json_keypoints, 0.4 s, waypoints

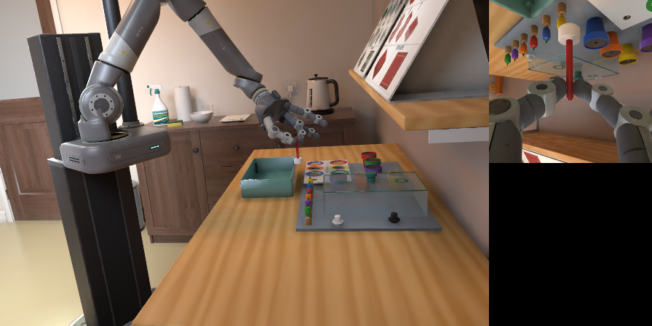R 480 388 169, 76 -14 -64, 24 97 7, 4, tips 0 -16 176, 30 106 171, 0 11 178, -30 106 170. Base. Camera 1184 -564 422, -67 69 -26, 73 68 -9
{"arm": {"points": [388.7, 404.6, 245.8, 476.7, 376.6, 168.4, 482.4, 399.5, 170.1], "thumb": [0.0, -15.5, 176.0], "index": [30.3, 105.6, 170.8], "middle": [0.0, 11.4, 178.2], "ring": [-30.3, 106.2, 170.2]}, "base": [0.0, 0.0, 0.000]}

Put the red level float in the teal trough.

{"arm": {"points": [356.9, 361.7, 203.2, 442.7, 328.6, 125.4, 448.8, 347.6, 126.7], "thumb": [0.0, -12.9, 175.0], "index": [30.3, 106.2, 170.2], "middle": [0.0, 4.9, 175.6], "ring": [-30.3, 105.9, 170.4]}}
